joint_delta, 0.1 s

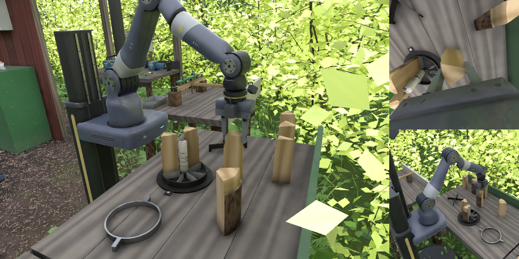R joints 8 43 78 0 59 86, 560 -66 169, 1 0 -100, 100 -6 1, 51. Torso joints 512. Base. Camera 808 -783 497, -44 82 -37, 89 46 -4

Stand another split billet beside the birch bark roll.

R517427531501543367489 B500500500
